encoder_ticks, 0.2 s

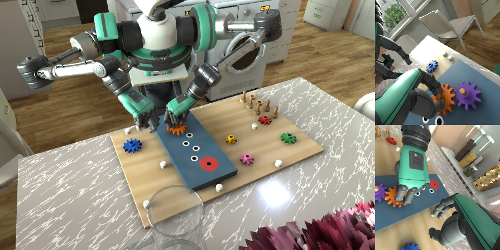R joints 93 59 -65 117 83 -69 12, 522 -127 904, 0 0 -100, 71 71 0, 27, tips 15 26 124, 24 68 125, 6 68 125, -10 40 66, -21 39 60. L joints -54 143 67 108 125 -42 -37, 467 -12 843, 0 -2 -100, 1 100 -2, 14, tips 15 -32 124, 23 -61 125, 7 -62 125, -10 -43 56, -22 -42 51. Torso joints 135. Base. Camera 1172 -166 1447, -74 20 -65, 27 96 0
3102,2725,1313,3381,2995,1265,2180,27,15,26,124,24,68,125,6,68,125,-10,40,66,-21,39,60,1431,3673,2811,3273,3471,1568,1627,14,15,-32,124,23,-61,125,7,-62,125,-10,-43,56,-22,-42,51,135,0,0,2048

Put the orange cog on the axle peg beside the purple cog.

3102,2725,1313,3381,2995,1265,2180,28,15,26,124,24,68,125,6,68,125,-10,40,66,-22,39,59,1428,3674,2809,3272,3468,1572,1626,0,15,-33,123,23,-61,124,7,-61,124,-10,-43,56,-21,-41,52,135,0,0,2048
